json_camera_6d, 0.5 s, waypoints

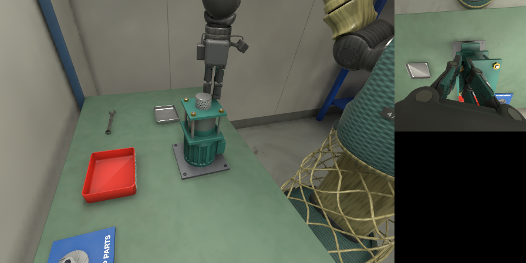R 43 -117 561, -5 78 62, -4 62 -78, 8. Camera 1234, 5 -79 -61
{"arm": {"position": [0.043, -0.117, 0.561], "rotation": [0.998, 0.064, -0.006, -0.044, 0.620, -0.783], "gripper": 0.008}}

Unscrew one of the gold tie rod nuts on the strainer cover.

{"arm": {"position": [0.043, -0.118, 0.560], "rotation": [0.478, -0.528, 0.702, 0.877, 0.324, -0.354], "gripper": 0.000}}
